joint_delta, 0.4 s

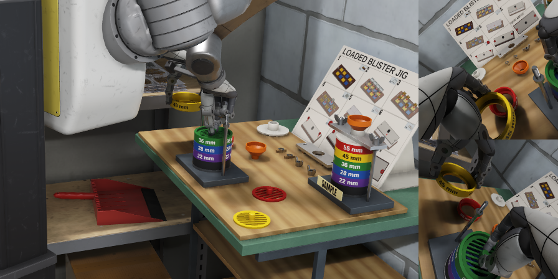R joints 104 22 -110 107 -130 56 -68, 519 61 127, -1 0 -100, 96 27 -1, 0, tips 17 40 134, 18 64 135, 7 49 67, -11 47 60. L joints 30 53 -40 126 37 -74 41, 584 218 151, 0 1 -100, -92 38 0, 88, tips 10 -1 134, 25 -105 137, 7 -105 136, -11 -101 131. Torso joints 820. Base. Camera -668 -1013 685, 69 63 -34, 69 -72 6

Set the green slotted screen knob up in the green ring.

R493490491495482498512499t502515494i502485494m500500500r500500500 L499499499499499501500485t493475499i499505501m500513500r500506501 T501 B500500500
